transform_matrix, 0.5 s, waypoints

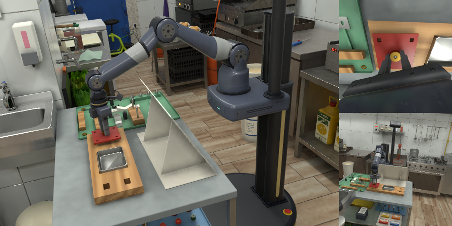R 687 77 930, 0 0 -100, -31 95 0, 27. Base. Camera 713 1295 1556, -22 -87 -43, -95 28 -8
matrix: -0.949 -0.315 0.000 0.687 -0.315 0.949 0.005 0.077 -0.002 0.004 -1.000 0.930; gripper: 0.027
base: 0.000 0.000 0.000

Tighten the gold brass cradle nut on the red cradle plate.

matrix: -0.918 -0.396 -0.002 0.687 -0.396 0.918 0.004 0.078 0.000 0.004 -1.000 0.930; gripper: 0.039
